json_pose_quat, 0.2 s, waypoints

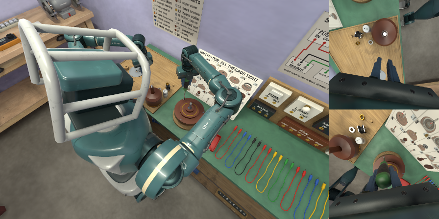R 494 35 240, 0 0 -100, 82 -57 0, 29. L 403 285 232, 0 0 -100, -91 41 0, 17. Base. Camera -10 -288 928, 36 37 -85, 68 -74 -3
{"right": {"position": [0.494, 0.035, 0.240], "rotation": [0.001, 0.885, 0.466, 0.000], "gripper": 0.029}, "left": {"position": [0.403, 0.285, 0.232], "rotation": [0.002, -0.543, 0.840, 0.001], "gripper": 0.017}, "base": [0.000, 0.000, 0.000]}

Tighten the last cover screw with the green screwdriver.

{"right": {"position": [0.495, 0.035, 0.238], "rotation": [0.000, 0.944, 0.330, -0.004], "gripper": 0.000}}
